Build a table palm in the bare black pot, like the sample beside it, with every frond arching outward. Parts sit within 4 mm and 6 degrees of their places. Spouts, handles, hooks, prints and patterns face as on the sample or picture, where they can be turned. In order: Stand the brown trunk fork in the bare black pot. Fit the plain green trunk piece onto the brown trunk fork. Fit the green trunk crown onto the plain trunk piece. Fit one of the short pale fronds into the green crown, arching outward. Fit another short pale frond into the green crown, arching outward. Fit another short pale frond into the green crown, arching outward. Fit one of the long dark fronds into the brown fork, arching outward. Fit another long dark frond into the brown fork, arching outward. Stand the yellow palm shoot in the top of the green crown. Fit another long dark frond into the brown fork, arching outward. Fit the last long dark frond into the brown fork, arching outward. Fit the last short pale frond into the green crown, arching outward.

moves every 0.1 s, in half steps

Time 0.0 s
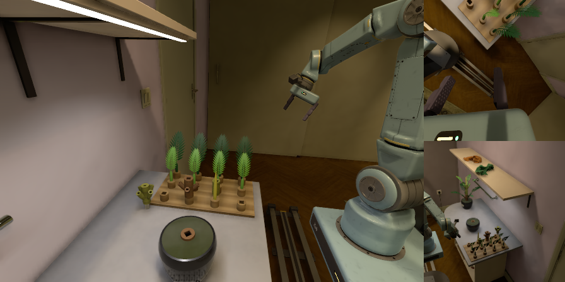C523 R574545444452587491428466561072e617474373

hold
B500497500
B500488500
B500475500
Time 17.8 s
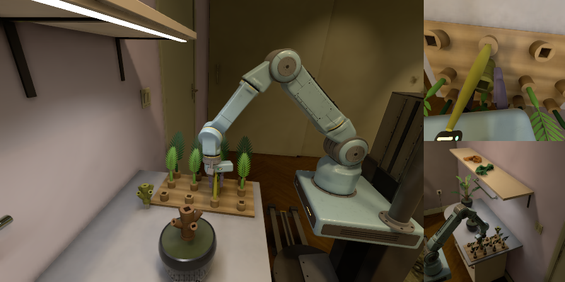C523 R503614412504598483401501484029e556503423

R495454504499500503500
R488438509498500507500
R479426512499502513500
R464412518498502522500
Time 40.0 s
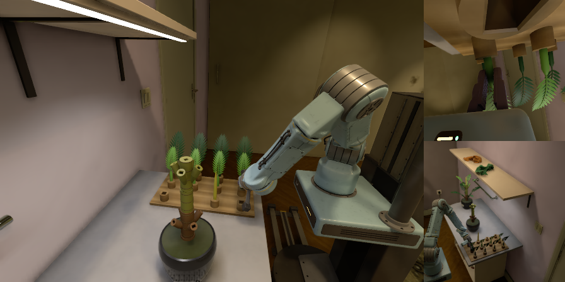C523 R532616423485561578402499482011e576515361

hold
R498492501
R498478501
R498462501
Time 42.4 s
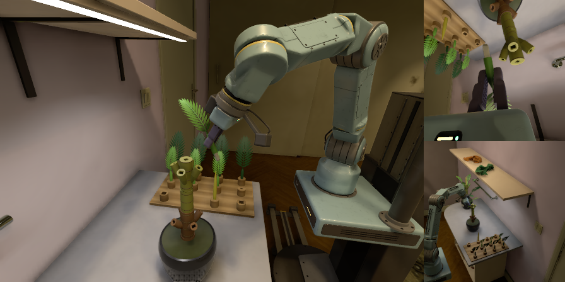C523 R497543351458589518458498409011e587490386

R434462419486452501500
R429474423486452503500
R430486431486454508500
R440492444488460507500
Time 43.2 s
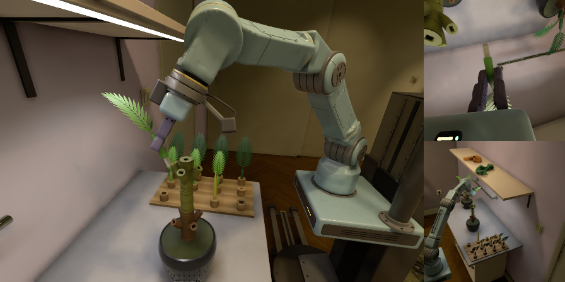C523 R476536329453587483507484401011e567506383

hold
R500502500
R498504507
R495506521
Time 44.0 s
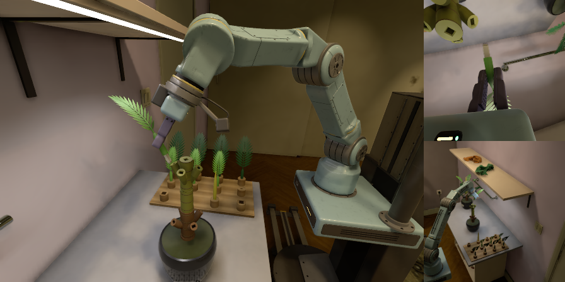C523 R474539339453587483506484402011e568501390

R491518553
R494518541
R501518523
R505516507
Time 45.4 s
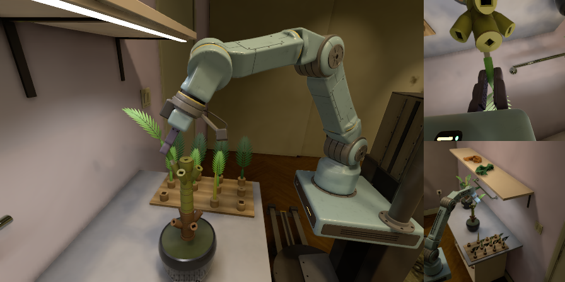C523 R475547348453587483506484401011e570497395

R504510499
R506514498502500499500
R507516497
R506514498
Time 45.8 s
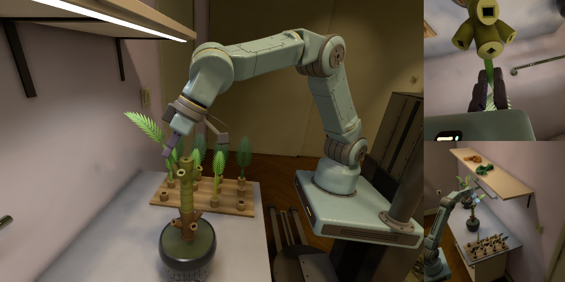C523 R476550347454587484506485401011e571496395

hold
hold
hold
R499504498501498497500
R499502498
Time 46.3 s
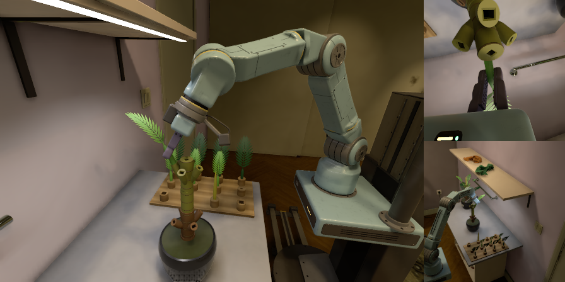C523 R476550347453587484506485401011e571496395

R497502499
R499502498502500499500
hold
R500500500
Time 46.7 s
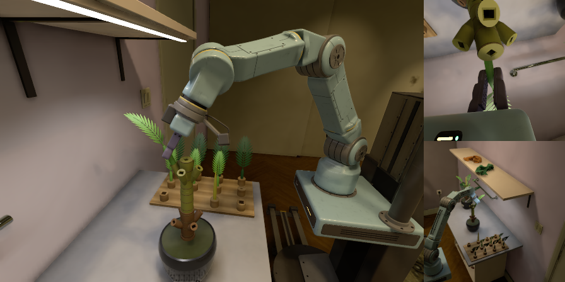C523 R476550347454587484506486401011e571497395

hold
hold
R500502500500500500512
hold
hold
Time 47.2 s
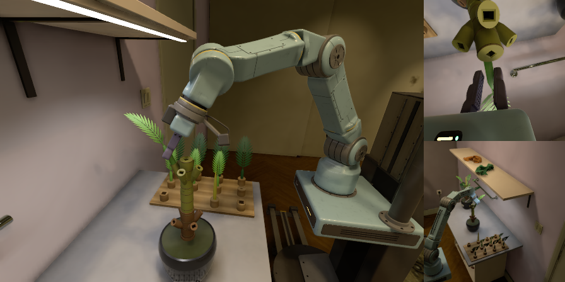C523 R476550347454588484506486401023e571497395

hold
R500498500
R501492497
R507486495
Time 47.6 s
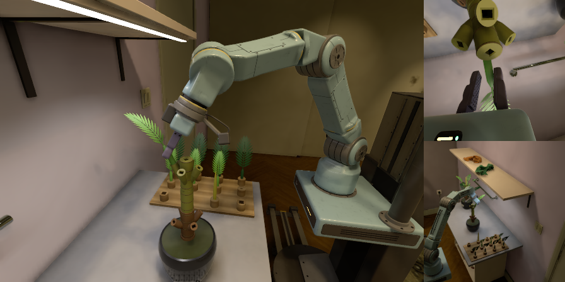C523 R476549347454587484506486401023e571497395

R514474499
R524462508501500502500
R539466528502506510500
R551482549501512519500
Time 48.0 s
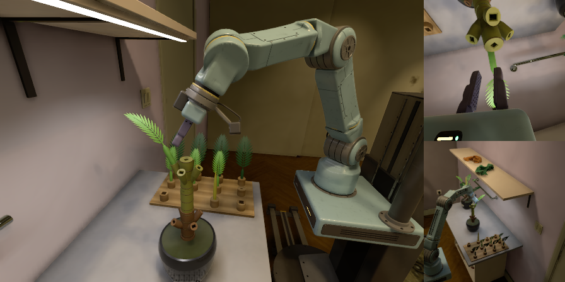C523 R483543351449585486504487401023e577491397

R557506564503518525500
R554528571506524526500
R552550572507528517500
R548562574506532509500
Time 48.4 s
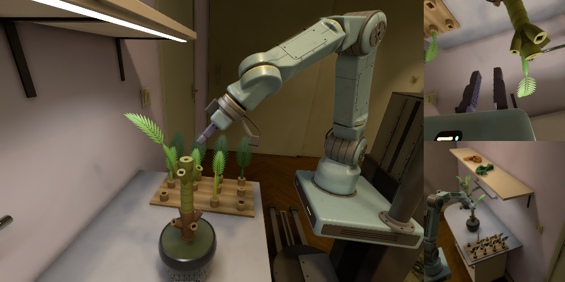C523 R495550366436577500488490401023e595482400

R544576575506536500500
R542580569506538493500
R538582571505540491500
R538584571505540491500
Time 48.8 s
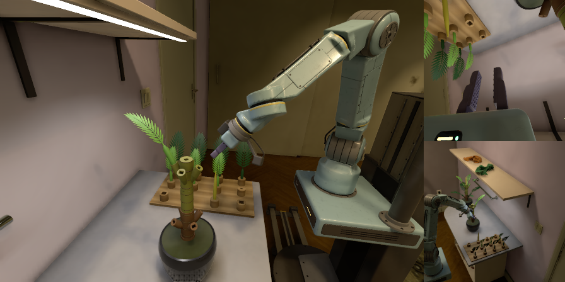C523 R504567382441578520461494408023e598482395

R540584570506538493500
R541582568506538493500
R541582568505538491500
R540582568505538491500
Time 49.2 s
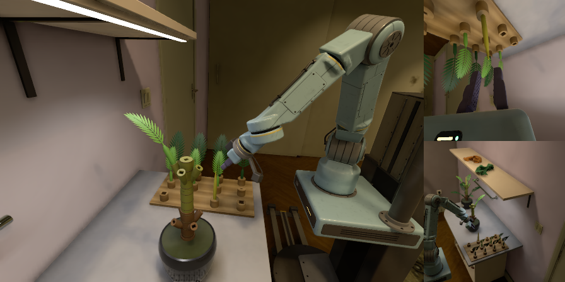C523 R513585397454580538437501423023e595487386

R534584570507538495500
R527584569509536501500
R506576564516532513500e453574419
R481566555522526524500e453594407
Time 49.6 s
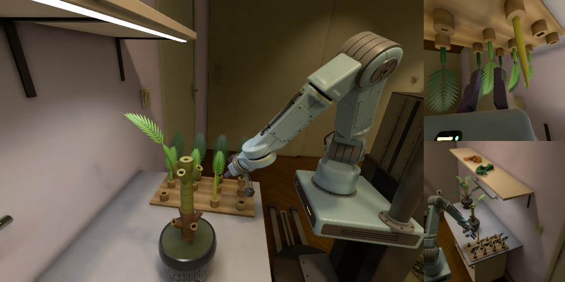C523 R516602411462573556419503441023e586498372

R473552541523518525500e465602406
R475536529517512521500e482594417
R484518515510506513500e494562446
Re498526479
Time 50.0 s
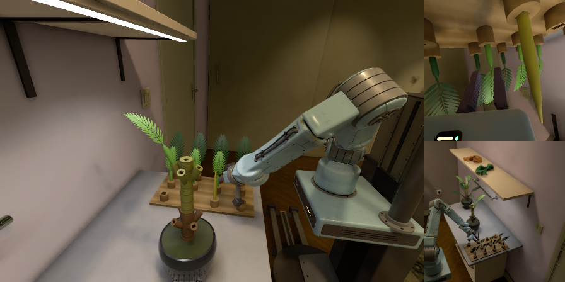C523 R511608417458561567415498448023e581517356

R498500501
hold
hold
R496506506
R491514516500502500500
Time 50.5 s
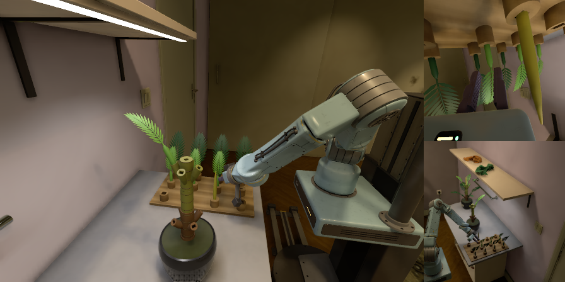C523 R511609417458561567415498448023e581518355

R484522526
R481526529
R485524527
R490520523
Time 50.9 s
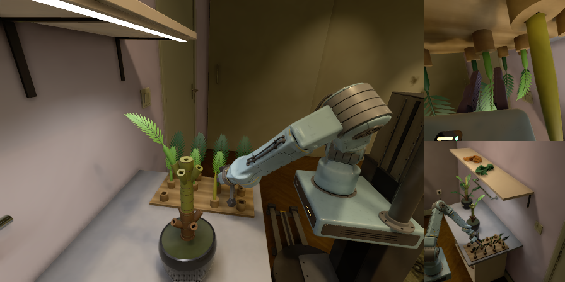C523 R508614423458561567414498449023e575525354

R494514517
R494510513
R497506510
hold
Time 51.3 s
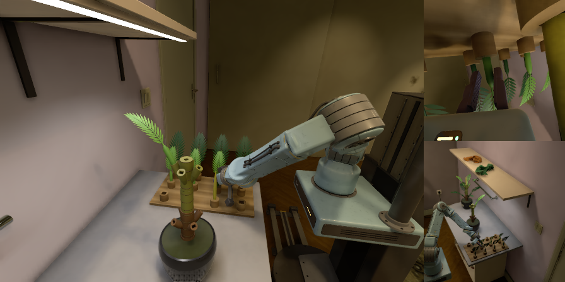C523 R506616426458561567414497449023e573529353

hold
R502500499500500500477
hold
R500500500
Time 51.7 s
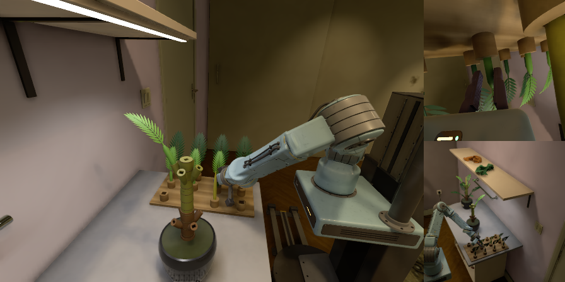C523 R507616426458561567414497449016e573529353

hold
hold
hold
hold
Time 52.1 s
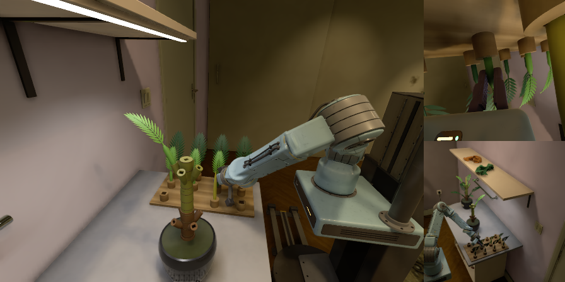C523 R507616426458561567414498449011e573529353

R500490500
R500474500
R501458502
R503448501500502500500
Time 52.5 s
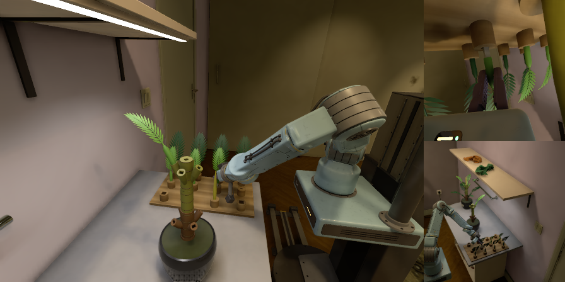C523 R507611426458561567414498449011e574524356

R512436497495506498500
R523428493489512494500e531392580
R528422478484514493500e542394586
R523420454484514493500e549412575
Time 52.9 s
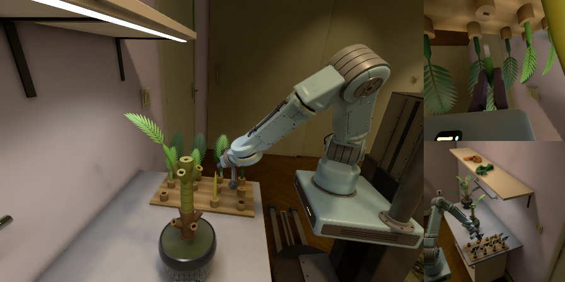C523 R511596424465567565411497455011e581503371

R516422436488514496500e550434556
R509424425490512497500
R504428421491510499500
R498430419491508499500
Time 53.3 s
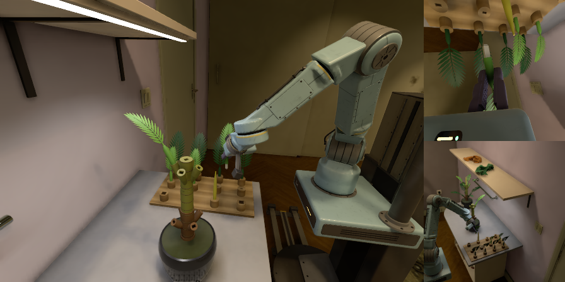C523 R513580409472573562407496464011e591491380

R493432417492506501500
R489432416491504504500
R484434416489502504500
R477436414490498506500
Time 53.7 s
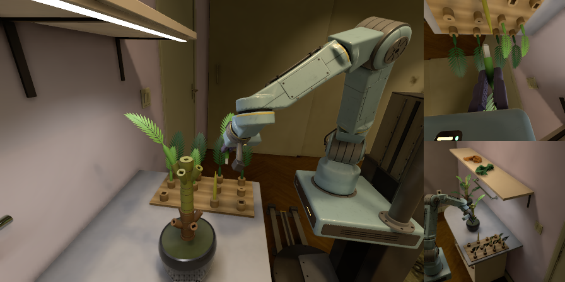C523 R511565391473577558406491467011e595489381

R473440414490496508500
R471444415490496508500
R471442415490496508500
R470442413490496508500
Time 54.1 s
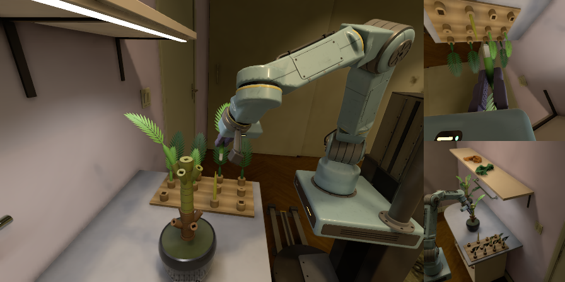C523 R505552373467580551407484466011e595491377

R470442413491496510500
R469444415491494510500
R470444417490494508500
R473450425490496508500
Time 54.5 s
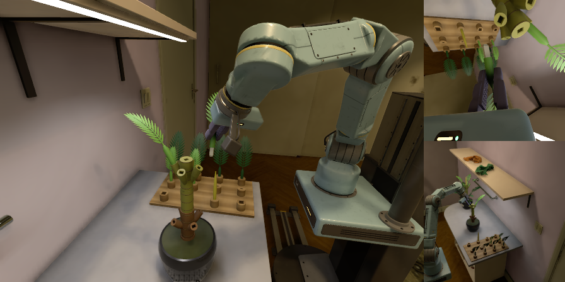C523 R499539354461581544410476464011e590497371

R478458438492496507500
R483470455496498506500
R490482474497498503500
hold
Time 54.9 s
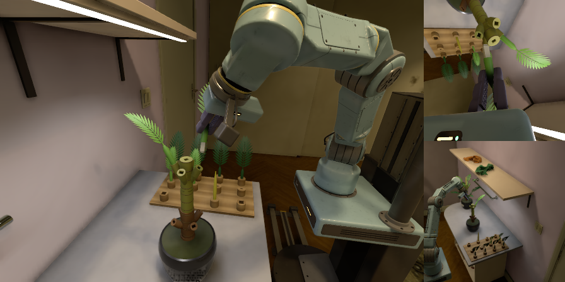C523 R495532343457581540412471464011e585503367

R500498500
hold
hold
R494508513
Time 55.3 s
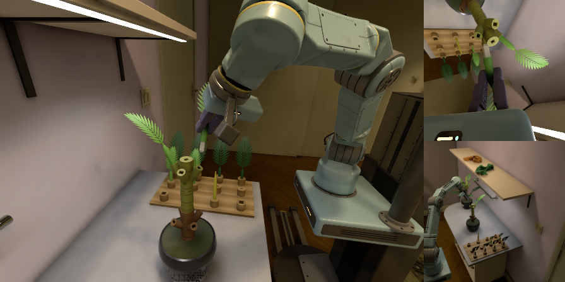C523 R495532344456581540412470463011e585503367

R489516528
R484522543
R483524550
R482528552500502500500
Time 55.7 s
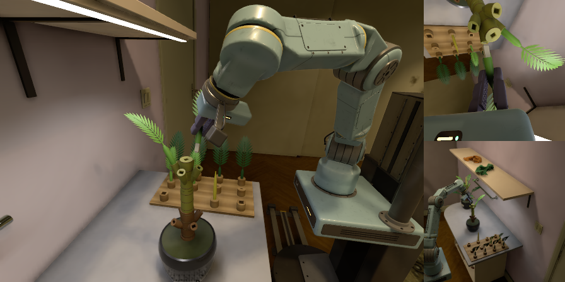C523 R492537353456581540412470464011e585500371

R483528550
R484526543
R488524529
R493522509
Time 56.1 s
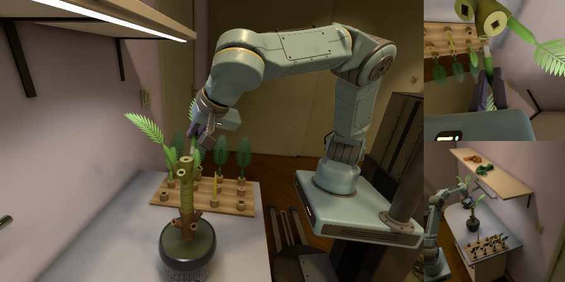C523 R488543361457581540412470464011e585498374

R497518497
R498514494
R498512494
R498510494
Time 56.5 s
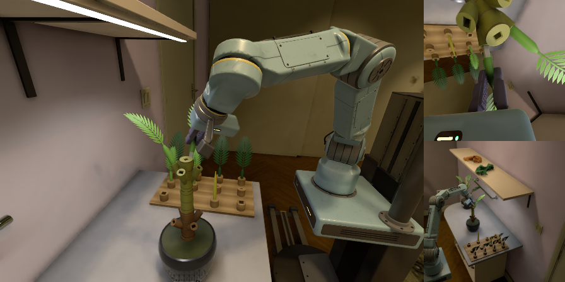C523 R488546360457581540411470464011e584499373

R500510494
R499508496
R499504498
hold
hold
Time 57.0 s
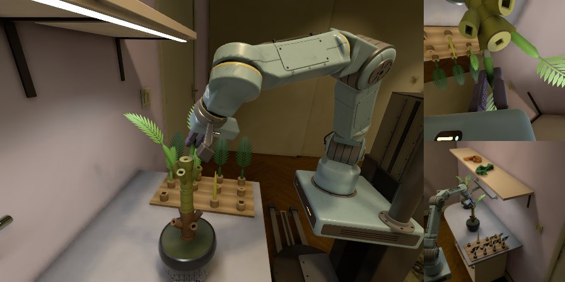C523 R488547359457581540412470464011e584500373

R499508496
R498514494
R497516493
R498514494
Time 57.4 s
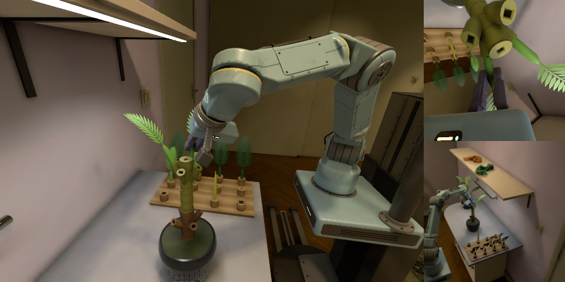C523 R488549358457581540411470464011e583501372

R499510496
hold
hold
R499504498501498497500
R499502498503498497500
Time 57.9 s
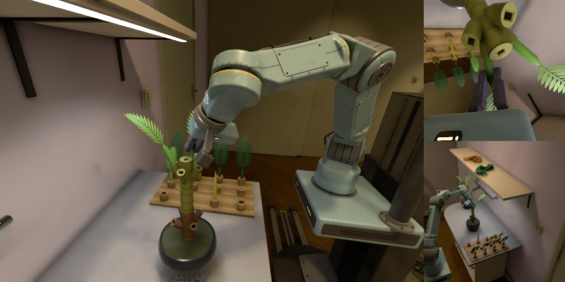C523 R488549358457581540412471464011e583501372

R499500498
R499500498501500497500
hold
hold
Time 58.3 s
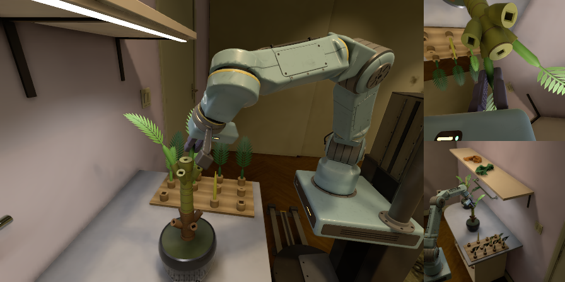C523 R487549357458581541411472463011e582502371

hold
R500502500500500500512
hold
hold
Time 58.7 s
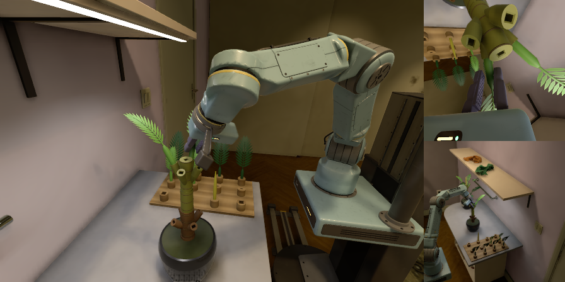C523 R487550357458581541411472463022e582502371

hold
R499496498
R499490496
R503482490
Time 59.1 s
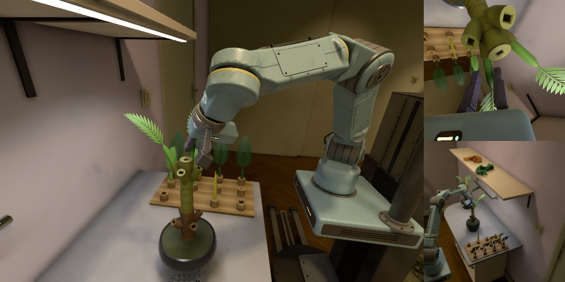C523 R487549357458581541411473463023e582502371

R511470485
R527456481496504501500
R543442483487510505500
R562436489475518508500
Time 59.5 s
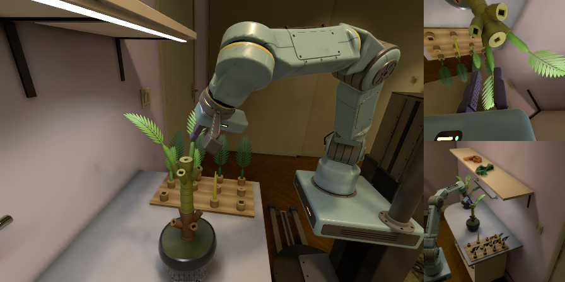C523 R493540353458582539410469468023e586499372

R577436498464528512500
R585440510458536512500
R589450523456540509500
R583472541461542498500
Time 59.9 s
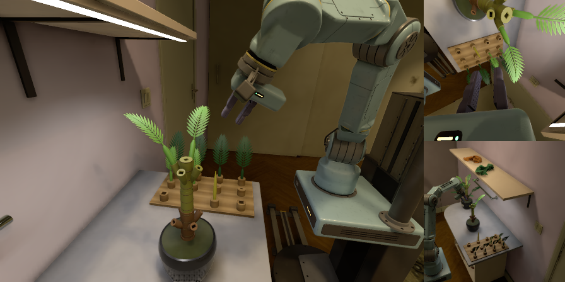C523 R510527355459588524410457501023e602486384

R578498562469544486500
R562528577480542478500
R544550586490536469500
R532562586495528465500
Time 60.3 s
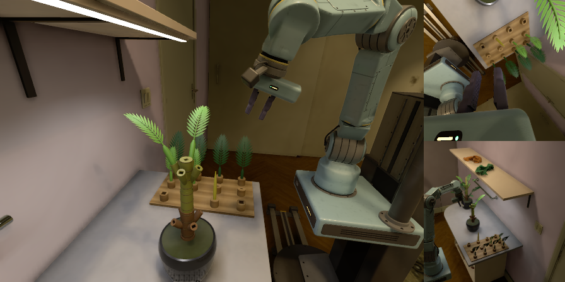C523 R524531370478596519410473535023e609479396

R527566586496526463500
R526566584498526462500
R523566586500526461500
R519566583501524463500
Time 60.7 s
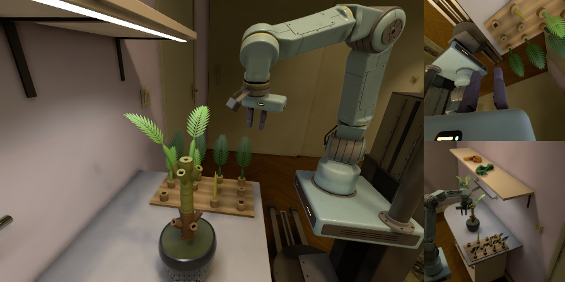C523 R530546389509598518415498552023e603480399

R514568580501522465500
R503574578504518466500
R490576573507516469500
R479576566511512472500
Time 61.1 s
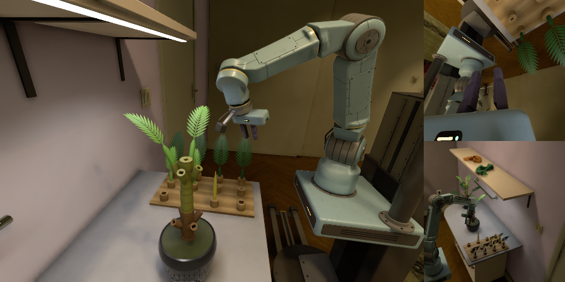C523 R531561406535592518425516564023e589486395

R465576559514506475500
R449578552516500481500
R439576541518496486500
R428572530522492489500
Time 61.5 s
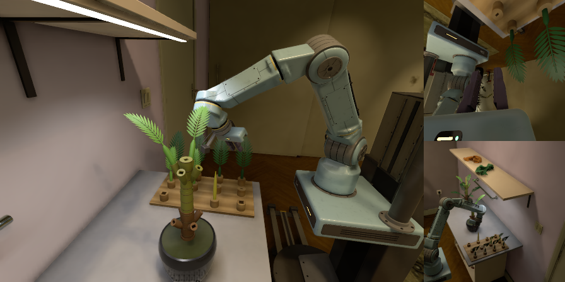C523 R521578417549583527429520568023e568500390

R420566521523488493500
R415566514522484496500
R414562510521480498500
R410560507522480500500
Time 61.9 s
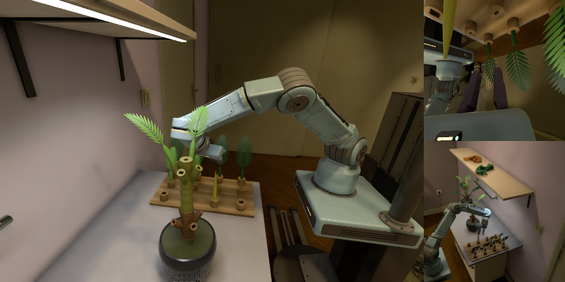C523 R503592421549574545423513563023e552521385

R408560506523478499500
R410558505522480500500
R418552504520482501500
R432542503517484500500
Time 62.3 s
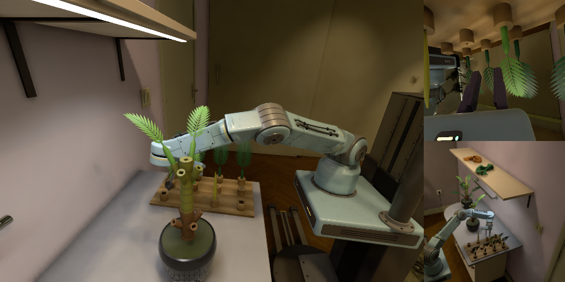C523 R485604422543566562415505553023e540544385

R451530500513486499500
R470516499507492502500
hold
R496500500
